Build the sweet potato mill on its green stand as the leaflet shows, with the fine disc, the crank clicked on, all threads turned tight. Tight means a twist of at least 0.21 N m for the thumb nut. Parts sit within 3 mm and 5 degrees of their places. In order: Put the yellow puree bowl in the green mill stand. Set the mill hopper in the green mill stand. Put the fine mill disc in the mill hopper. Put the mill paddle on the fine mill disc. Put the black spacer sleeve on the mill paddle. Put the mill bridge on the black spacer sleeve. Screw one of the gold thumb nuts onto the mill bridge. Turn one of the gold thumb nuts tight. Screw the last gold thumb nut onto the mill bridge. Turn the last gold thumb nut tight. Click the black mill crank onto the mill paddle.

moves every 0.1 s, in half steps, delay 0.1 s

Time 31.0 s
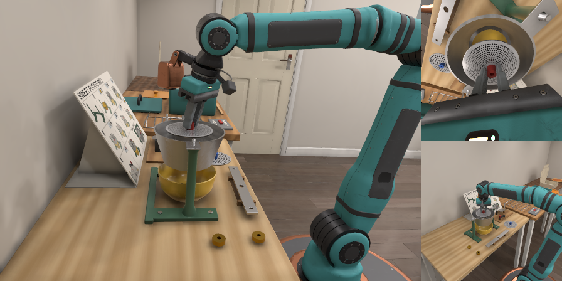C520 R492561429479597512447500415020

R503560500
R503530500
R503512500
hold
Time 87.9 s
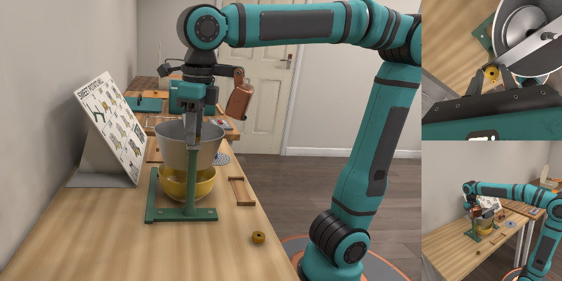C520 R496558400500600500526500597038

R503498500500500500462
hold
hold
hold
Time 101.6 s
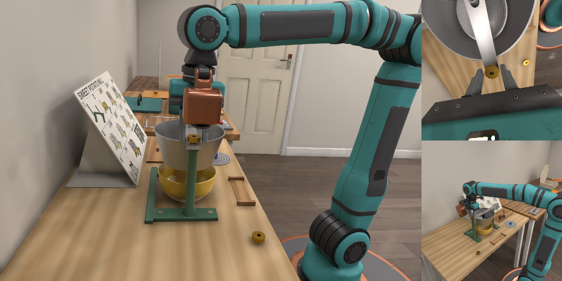C520 R496558400499600500597501523038

R501498502502352499500
R501498502500360500500
R503498500500400500500
R503498500500444500500
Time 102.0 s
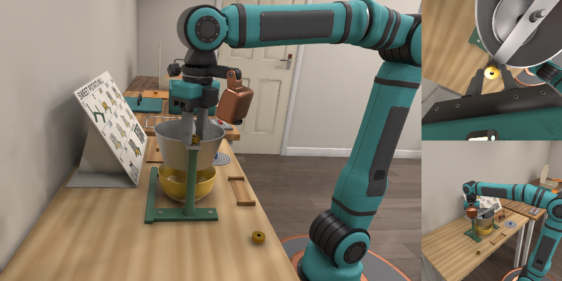C520 R496558400499600500548500588038

hold
R502498499500494500462
hold
hold
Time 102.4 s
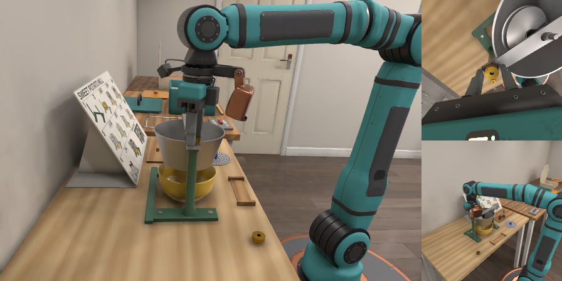C520 R496558400499600500525500597035

hold
R500498500500508500500
R500498500500546500500
R500498500500590500500
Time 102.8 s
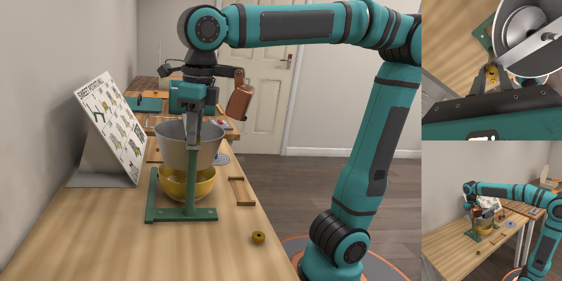C520 R496558400499600500526500597027

R500498500500624500500
R502496499500638500500
R502496499498642501500
R502496499498644501500
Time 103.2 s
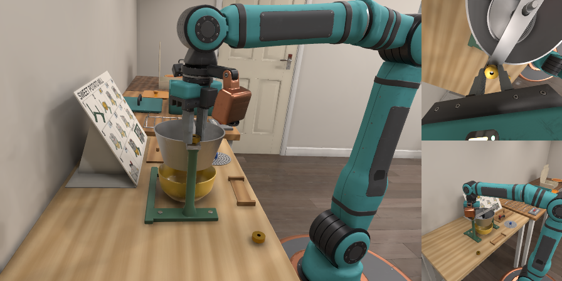C520 R496558400499600500574500567027

R502496499498644501500
R500496500498644501500
R500496500498644501500
R500496500498644501500
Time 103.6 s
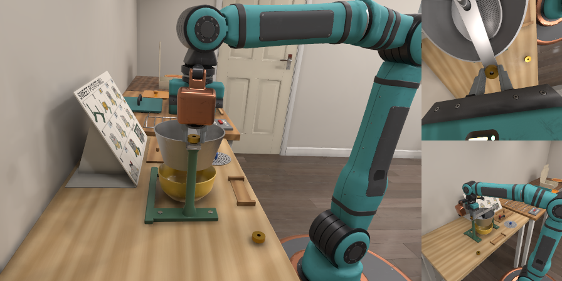C520 R496558400500600500600500492027

R502496499498644501500
R502496499498644501500
R502496499500644503500
R502496499500644503500
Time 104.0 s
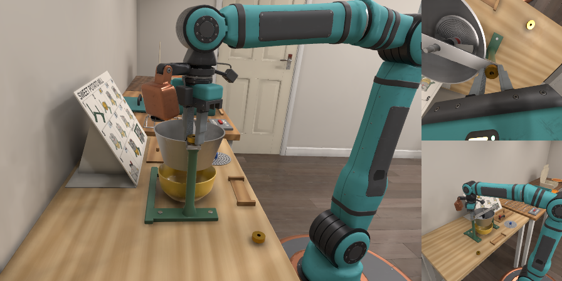C520 R496558400500600500563500422027

R502496499500644503500
R500496500500644503500
R500496500500642503500
R500496500500642503500
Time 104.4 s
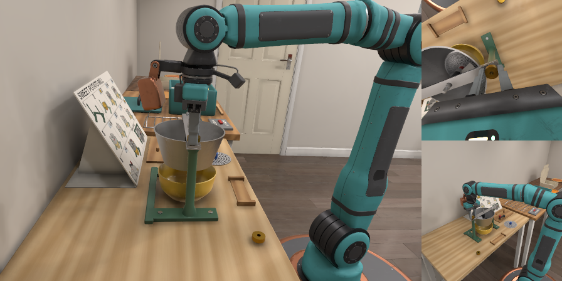C520 R496558400500600500487500401027

R502496499500642503500
R502496499500644503500
R502496499498644501500
R502496499498636501500
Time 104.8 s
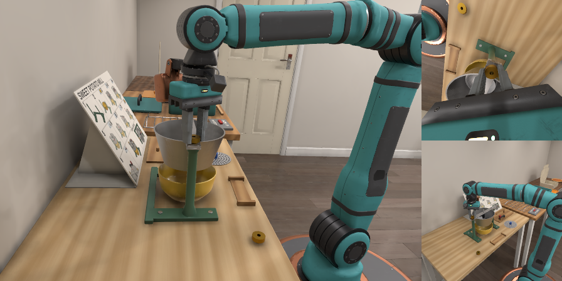C520 R496558400500600500419500441027

R502496499498600501500
hold
hold
R500496500500510500500
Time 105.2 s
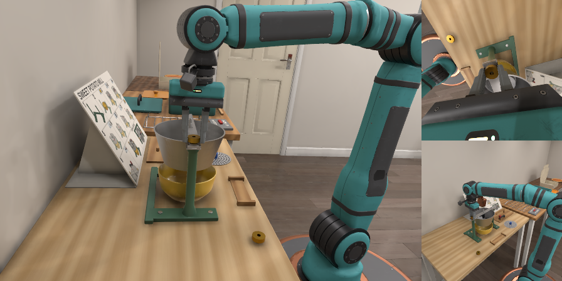C520 R496558400499600500400499497027

hold
hold
hold
R500496500500504500511
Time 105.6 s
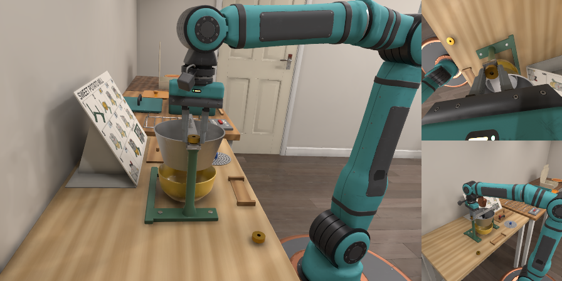C520 R496558400500600500400500499027

hold
hold
R503498500
R504490502
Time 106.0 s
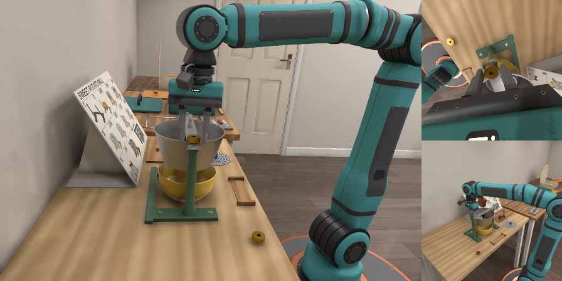C520 R496558400500600500400500501038

R503478500
R509460498500494500514
R517442493500482500500
R532444486500464500500
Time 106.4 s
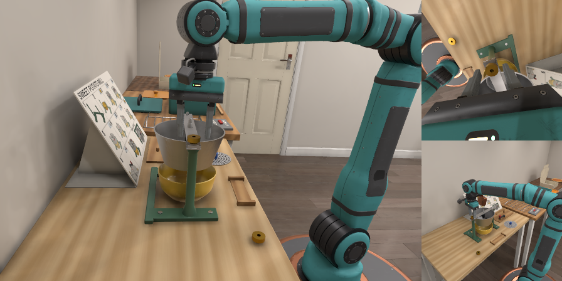C520 R496554400500600500400500499052

R549466479500444500500
R560492473500430500500
R565508470500422500500
R566514469500422500500
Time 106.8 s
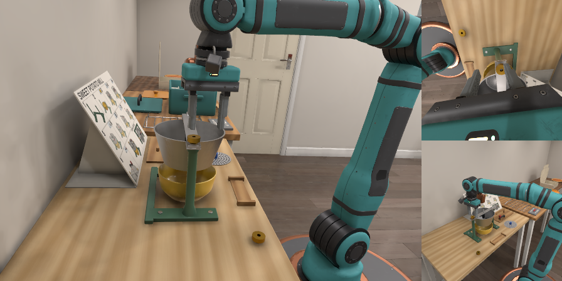C520 R504549397500600500405500469052

R567514470500420500500
R567516470500422500500
R569514469498420501500
R569516469500422500500
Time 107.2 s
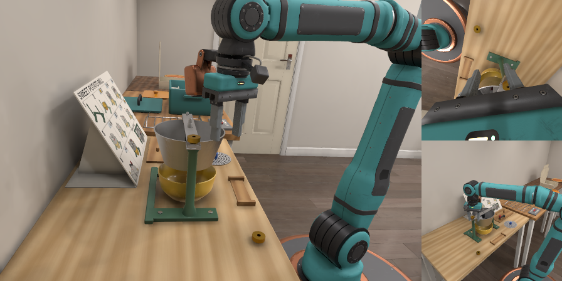C520 R515552392499600501428500430052

R569516469499422498500
R567526470499422498500
R566538469499422498500
R564564473500426500500
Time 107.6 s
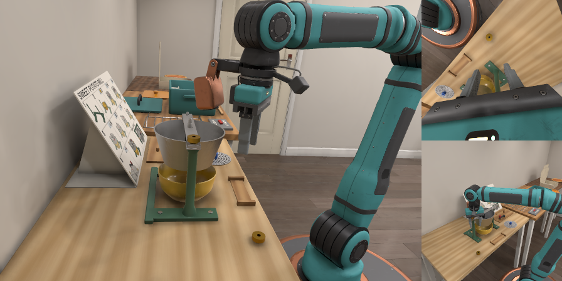C520 R525556386500600500466500406052

R555590474500434500500
R545616480500448500500
R532632486497464500500
R520636493497478500500
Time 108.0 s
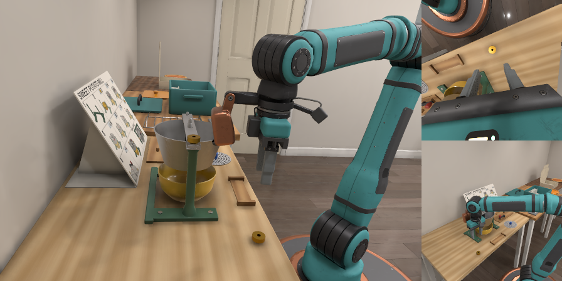C520 R534571382500600501502501400052

R512630496
R506610498
R503580500
R503548500
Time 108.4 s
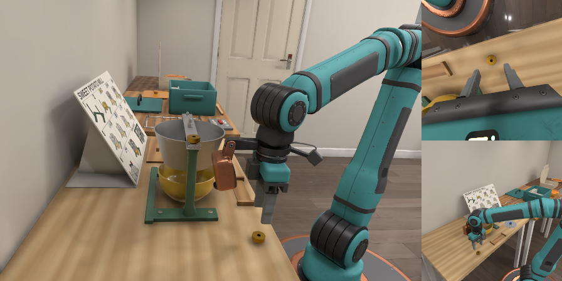C520 R536592382500600500509500400052

R501524502
hold
hold
hold
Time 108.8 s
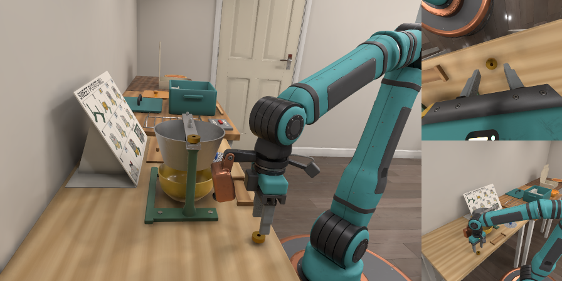C520 R536596382500600499509499400052

hold
R503508500
R503520500503498500500
R503536500
R503544500
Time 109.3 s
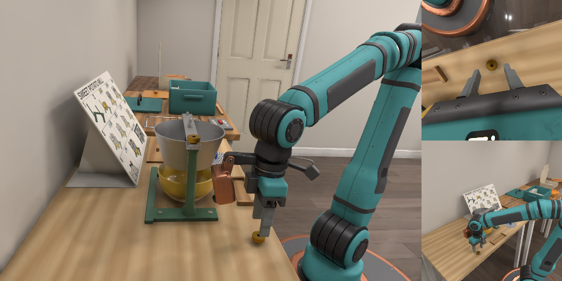C520 R536598382500600500509500400052

R503542500500498500500
R504534502
R503520500
R501510502
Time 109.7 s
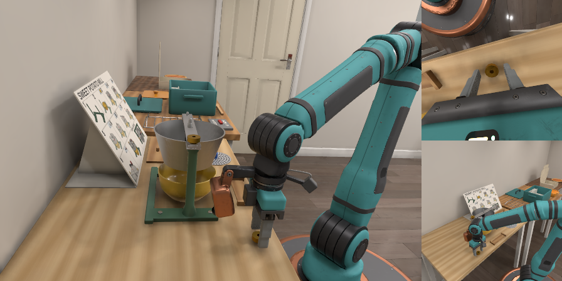C520 R536605382500600500510500401052

R501504502
hold
hold
hold
R502498499500500500460
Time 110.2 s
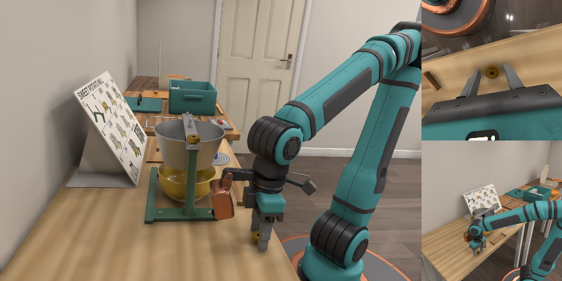C520 R536606382500600500510500401052

R502498499500500500460
R502498499500500500460
hold
R501496502
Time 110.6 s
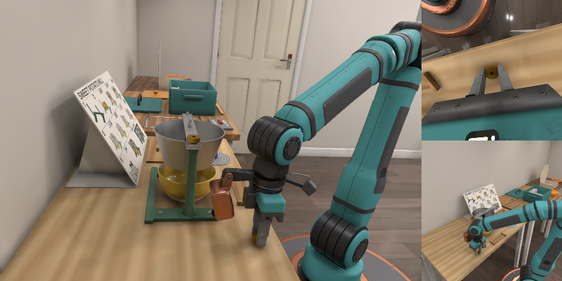C520 R536606382500600500510500401027

R501486502
R501468502
R503436500
R502406499
R502378499
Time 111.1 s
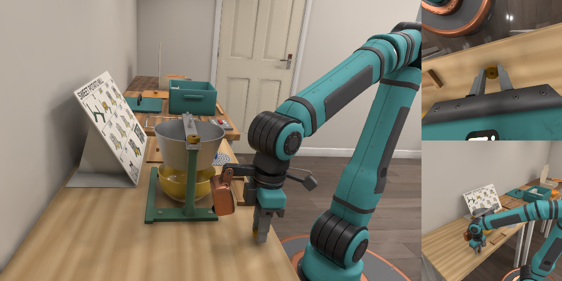C520 R536602382500600500510500401027

R500364500500498500500
R496358508500496500500
R492356516500490500500
R480362534500482500500
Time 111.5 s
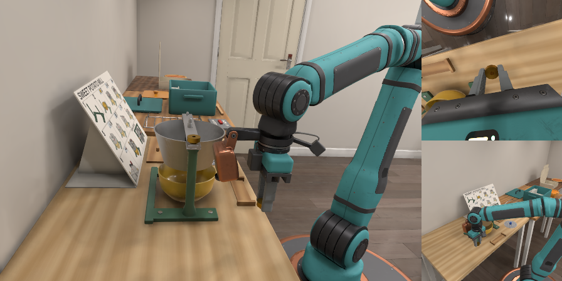C520 R536582382500600500511500401027

R469374553500470500500
R455400578500458500500
R444424596500446500500
R434452613502438499500
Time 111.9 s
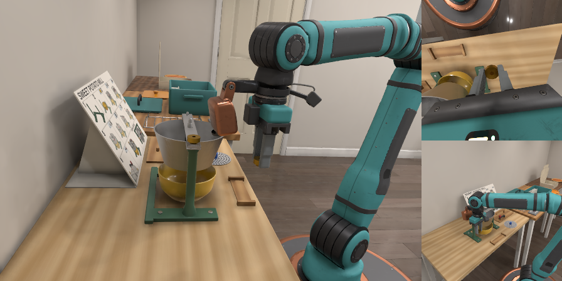C520 R531561389500600500525500403027

R429472619503434500500
R425486624503432500500
R426492626501430502500
R425494627501430502500
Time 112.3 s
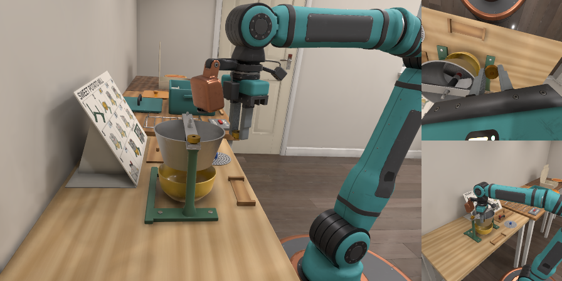C520 R520555407500600500558499418027

R425494627501430502500
R425494627503430500500
R425492627503430500500
R425492627503430500500
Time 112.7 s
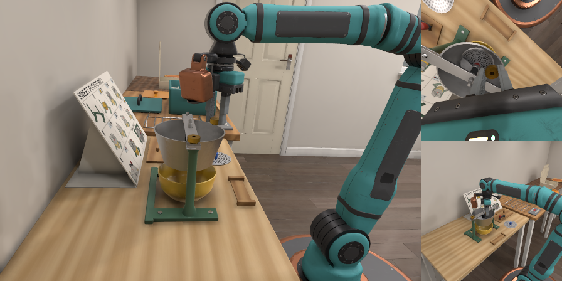C520 R507553428500600499585500447027

R428494625501432502500
R434496613500436500500
R443496599502446499500
R459502570503460500500
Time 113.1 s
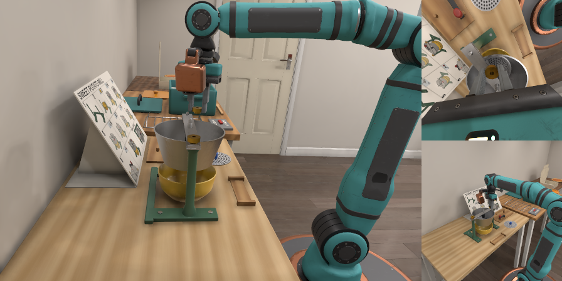C520 R495552448500600499598500483027

R475506543503476500500
R490508520
R496504508
hold
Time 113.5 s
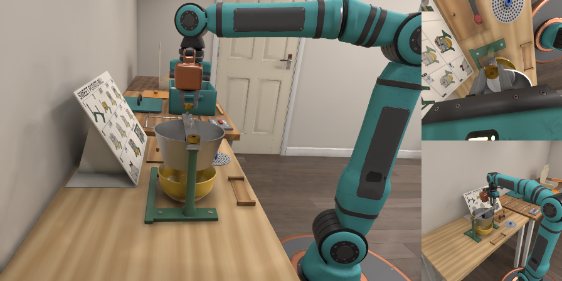C520 R489553457500600500600500501027

hold
hold
R501502502
R500508503500498500500
R500512503
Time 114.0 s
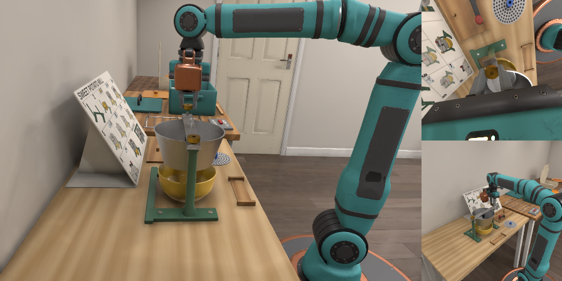C520 R489554457500600500600500501027

R501514502
R503512500
R503510500501508502500
R502508499500546503500
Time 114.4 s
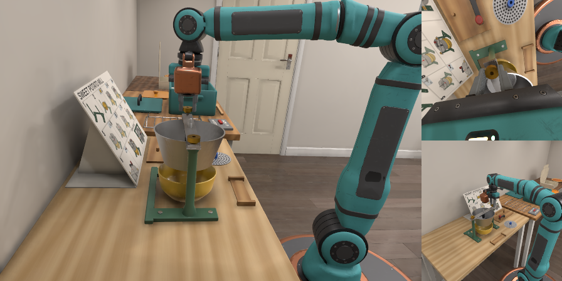C520 R489556458500600500600500502027

R500504500500592503500
R500502500498626501500
R500502500498642501500
R500502500500646503500
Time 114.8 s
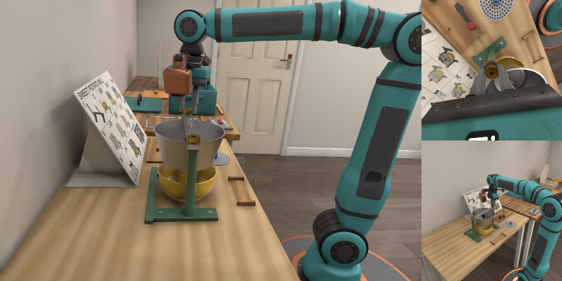C520 R489557458500600500593500463027

R500502500500648503500
R500502500500648503500
R498500501501648502500
R498500501501648502500
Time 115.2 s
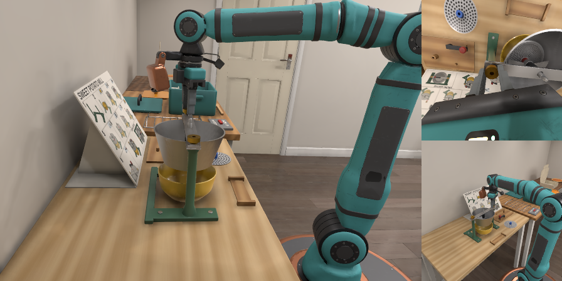C520 R489557458500600500536500407027

R498500501501648502500
R498500501501650502500
R500500503501650502500
R500500503501648502500
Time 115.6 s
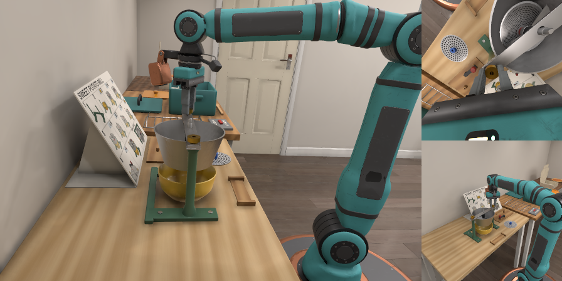C520 R489557457500600500455500411027

R500500503501648502500
R500500503501648502500
R500500503501648502500
R500500503501648502500
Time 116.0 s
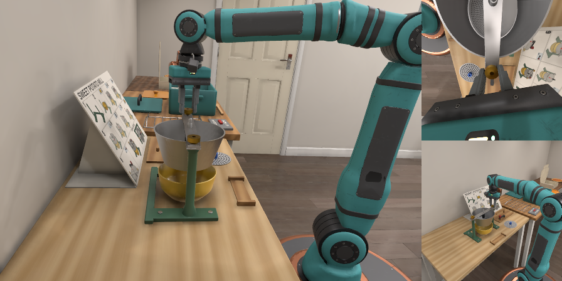C520 R489557457500600500404500474027

R500500503500648500500
R501500504500650500500
R501500504500650500500
R502500503500648500500
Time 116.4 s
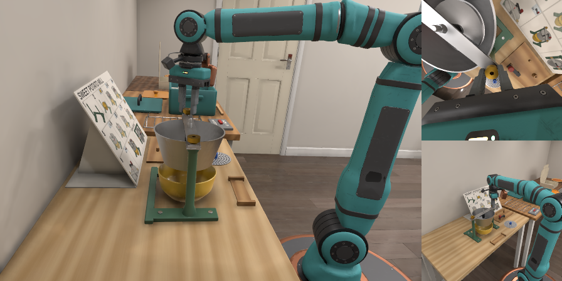C520 R489557457500600500416500554027

R502500503500640500500
R502500503500602500500
R501500502500558500500
hold
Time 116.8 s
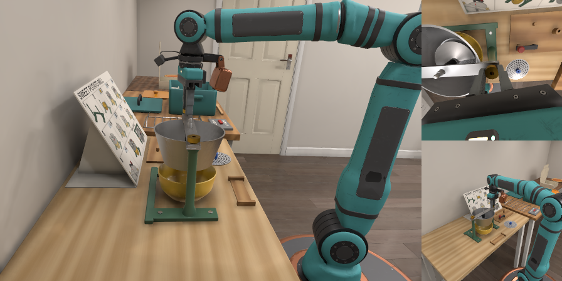C520 R489557457499600500478500597027

hold
hold
hold
R502500503500500500511
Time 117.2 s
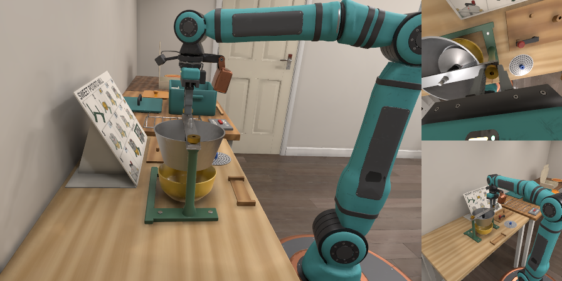C520 R489557457500600500487500599027

hold
hold
hold
R502496499500476500500
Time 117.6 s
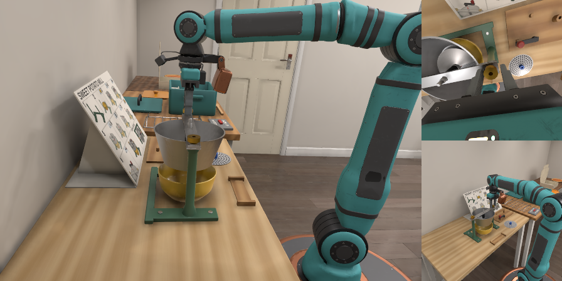C520 R489557458500600500487500599038

R502498499500430500500
R502498499500388500500
R502498499501364502500
R502498499501356502500
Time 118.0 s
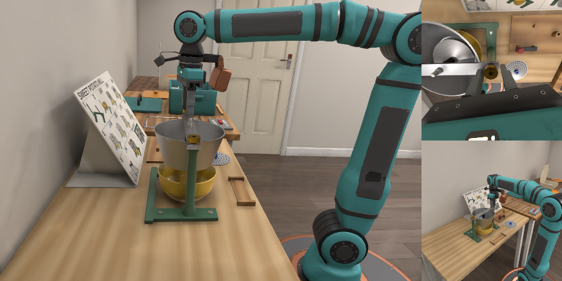C520 R489557458500600500458500591038

R502498499501354502500
R502498499503354500500
R503498500502354499500
R503496500500352500500
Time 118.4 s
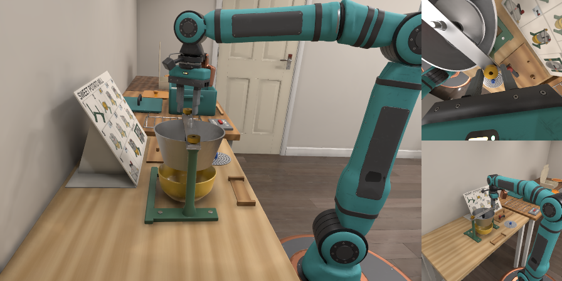C520 R488557458500600500405500532038

R503496500500352500500
R502498499500352500500
R502498499501354502500
R502498499501354502500
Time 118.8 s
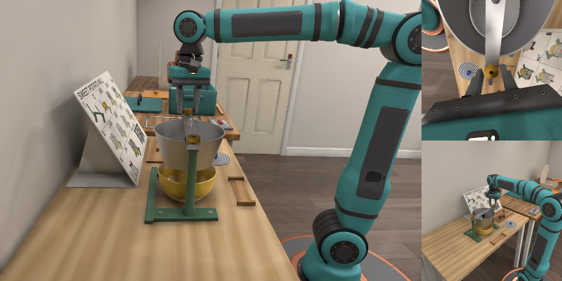C520 R489557458500600500413500450038

R503498500500354500500
R503498500500354500500
R503498500500352500500
R502498499500352500500
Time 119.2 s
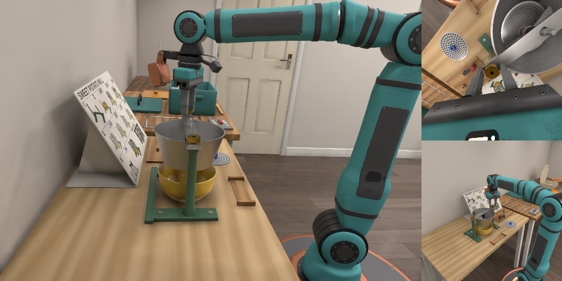C520 R489557458500600500478500402038

R502498499500352500500
R502498499500354500500
R503498500500354500500
R503496500500354500500
